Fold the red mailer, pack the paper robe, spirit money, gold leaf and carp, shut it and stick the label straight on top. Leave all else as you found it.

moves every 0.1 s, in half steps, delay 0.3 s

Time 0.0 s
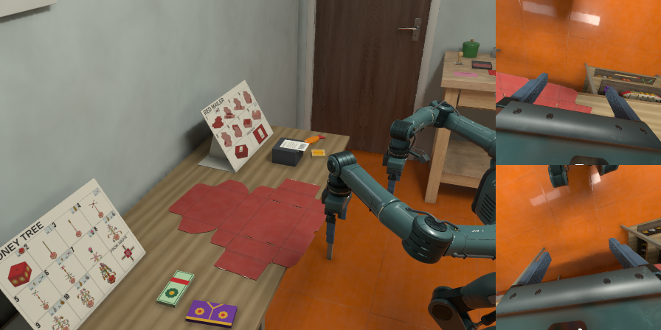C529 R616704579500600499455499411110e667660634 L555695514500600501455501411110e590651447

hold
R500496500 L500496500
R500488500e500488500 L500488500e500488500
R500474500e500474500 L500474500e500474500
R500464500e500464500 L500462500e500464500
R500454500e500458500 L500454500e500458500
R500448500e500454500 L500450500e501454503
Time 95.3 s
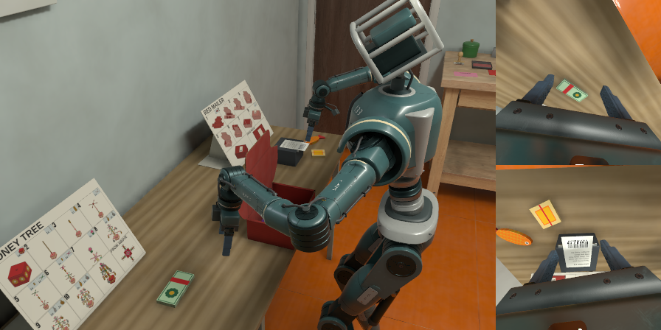C529 R561708695480598503484500401081e644633687 L470702508485599494526498403088e523644451

L426520487498442503500e460514548
R500500500501498498500 L426520487498442503500e460514553
L426518487500440504500
L429518486500440504500
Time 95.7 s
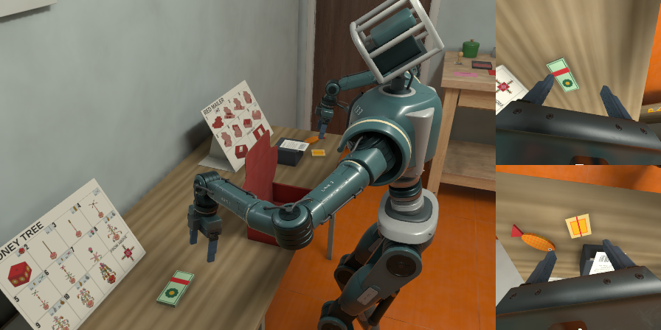C529 R571711707479598501493500400088e651634685 L454707505487598486567498425088e515648460

L434518487498444503500
L458510492498466503500
L487502499
hold
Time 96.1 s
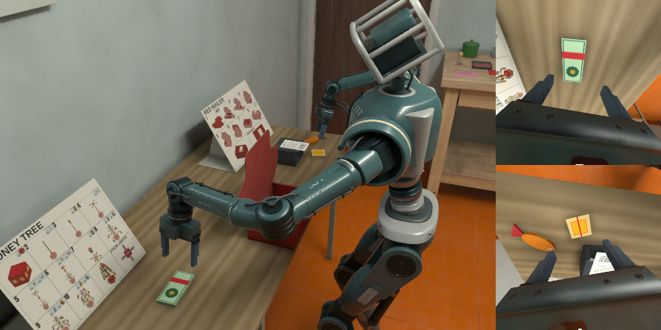C529 R571711707479598501494500400088e650634685 L439711502493598481593499462088e507652474

hold
R498532496 L497532501
R497564494 L497564501
R497574494 L500576500
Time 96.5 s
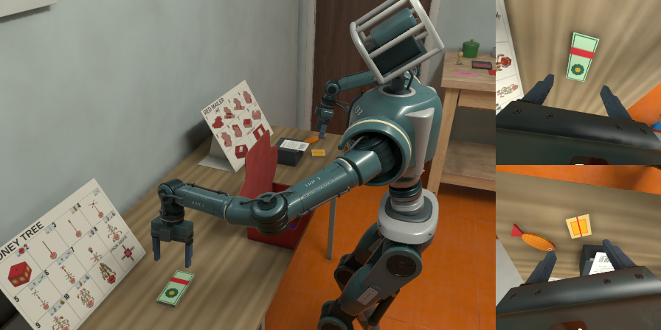C529 R571711707479598501494500400088e650634685 L437711502493598480594500467088e506652476

R499570495 L500572500
R502568497 L498568499
R503564499 L499564502
R500548500 L500548500
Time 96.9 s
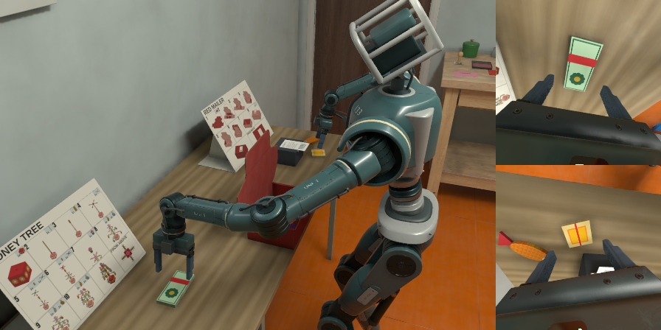C529 R570726706480598501494500400088e644634687 L437727502493598480594500467088e506658480

R500528500 L500528500
R500512500 L500512500
hold
hold
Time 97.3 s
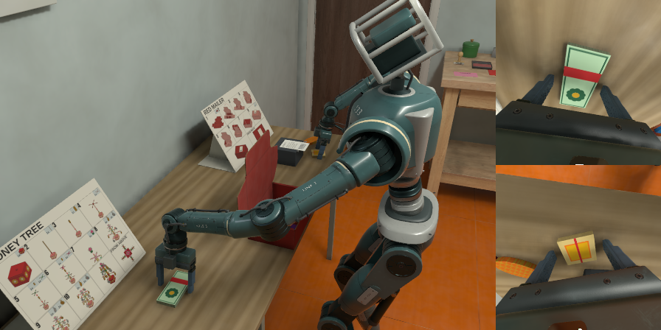C529 R570737706480598501493500400088e638636689 L437737502493598480594500467088e507663484

R502504501500500500495 L500500500500500500495
hold
R502504501503500499495 L500500500500500500495
hold
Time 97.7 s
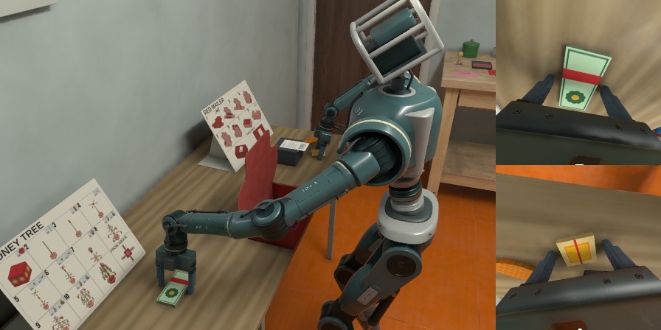C529 R570737706479598501494499400085e638636689 L437738502493598480594500467085e507663484

R501504503500500500495 L500500500500500500495
hold
R501504503503500499495 L499500502500500500495
R501504503
